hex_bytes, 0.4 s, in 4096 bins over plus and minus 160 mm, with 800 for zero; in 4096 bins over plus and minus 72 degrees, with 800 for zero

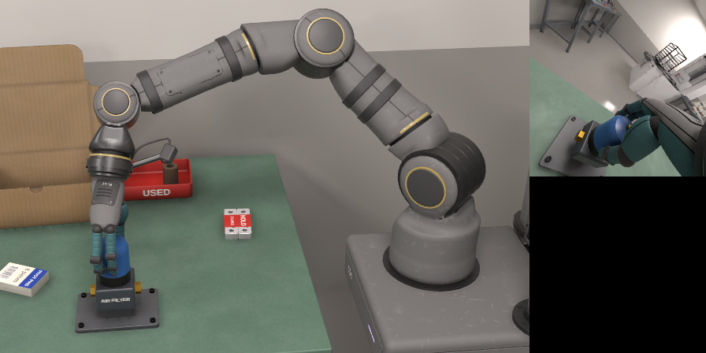R -209 712 1047, 0 100 1, -15 1 -99, 37, tips 13 14 105, 21 63 105, 4 64 105. Base. Camera 808, 0 48 88, 100 -1 0

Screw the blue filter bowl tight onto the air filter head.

80B7FE817804806CBCB94800800800800800800800800800800800800
